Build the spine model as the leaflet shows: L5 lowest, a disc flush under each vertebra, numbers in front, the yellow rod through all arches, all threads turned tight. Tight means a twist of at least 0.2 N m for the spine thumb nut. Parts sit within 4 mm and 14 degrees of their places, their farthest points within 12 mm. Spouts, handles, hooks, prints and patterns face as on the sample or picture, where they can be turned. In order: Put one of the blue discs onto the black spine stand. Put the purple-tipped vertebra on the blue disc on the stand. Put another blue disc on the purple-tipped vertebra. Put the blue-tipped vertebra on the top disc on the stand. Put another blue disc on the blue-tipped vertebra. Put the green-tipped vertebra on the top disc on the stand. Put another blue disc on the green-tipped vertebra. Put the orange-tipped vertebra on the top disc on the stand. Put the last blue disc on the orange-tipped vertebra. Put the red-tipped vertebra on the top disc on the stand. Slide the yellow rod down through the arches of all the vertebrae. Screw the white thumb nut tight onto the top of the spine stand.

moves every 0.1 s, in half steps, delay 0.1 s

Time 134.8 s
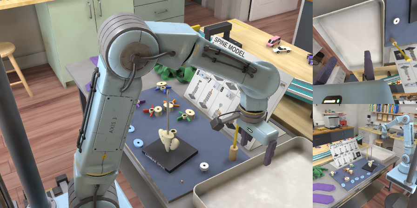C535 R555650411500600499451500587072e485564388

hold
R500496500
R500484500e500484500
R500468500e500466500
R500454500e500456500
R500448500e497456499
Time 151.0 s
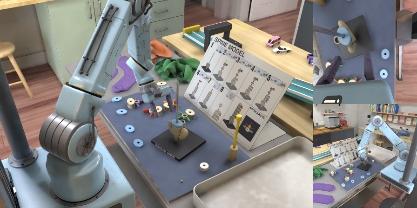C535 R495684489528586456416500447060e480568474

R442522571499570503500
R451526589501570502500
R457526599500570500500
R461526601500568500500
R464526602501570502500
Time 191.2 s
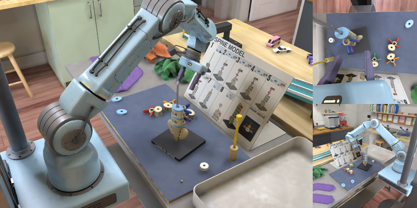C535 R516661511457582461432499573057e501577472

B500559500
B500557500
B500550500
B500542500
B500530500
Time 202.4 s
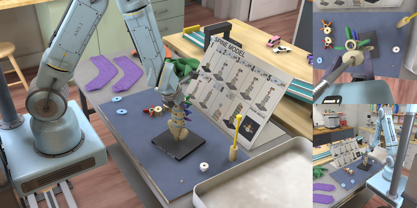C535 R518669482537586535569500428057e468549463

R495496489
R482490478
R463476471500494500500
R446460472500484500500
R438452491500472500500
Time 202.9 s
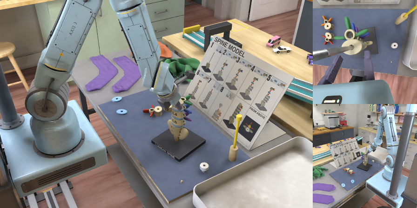C535 R513665477535586536571500430057e464547460

R445454522500458500500
R453466545498450501500
R456484558498444501500e482494502
R454504566500440500500
R455526568501440502500
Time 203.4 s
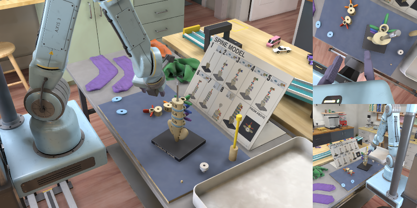C535 R499656486517586547594499467057e451541456

R455544572501440502500
R455556572500440500500
R455560572500440500500
R453560573500440500500
R452560571500440500500
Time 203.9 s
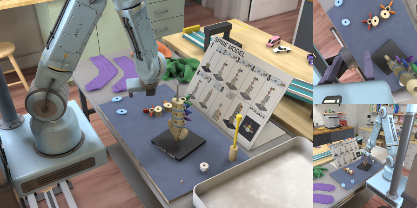C535 R486669505488586549597500523057e466548462

R451560570500440500500
R449562569501440502500
R449560569500440500500
R449558566500442500500
R447560567500440500500
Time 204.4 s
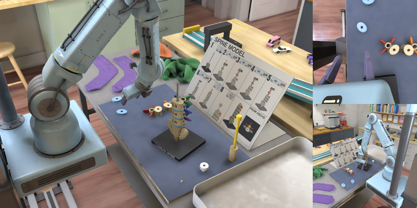C535 R473686523463586536569500572057e481562480

R448560565500440500500
R449558562500442500500
R453552557500448500500
R464540541500462500500
R476526526500476500500
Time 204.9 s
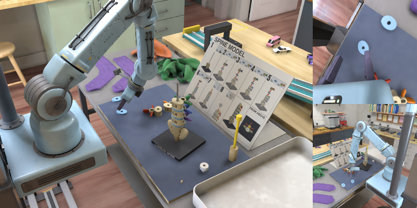C535 R460701540450586512523500597057e481578507

R490510511500488500500
hold
hold
hold
R500500500
hold
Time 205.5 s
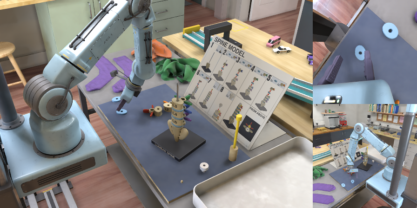C535 R458703542449586508516500599057e479582513

hold
R500512500500498500485
R499526498500496500500
R499536498500496500500
R498538501500496500500
R498534501
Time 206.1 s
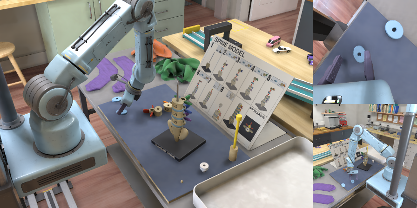C535 R457709542448585507513500599057e481586514

R500524500
R500512500
R500504500
hold
hold
hold
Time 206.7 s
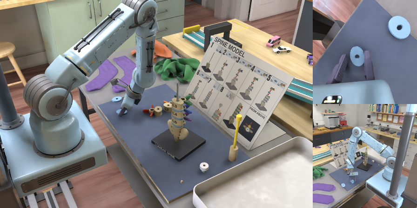C535 R457713542449585507513500599042e483591516

hold
R500500500500498500460
R500500500500498500460
R500500500500500500460
hold
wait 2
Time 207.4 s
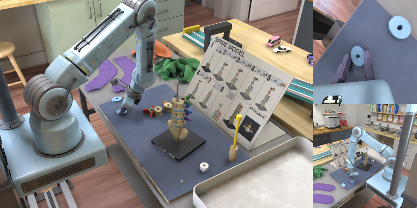C535 R457713542449585506512500599033e483591516

hold
hold
R502476499500498500500
R506452494500490500500
R515432479500468500500
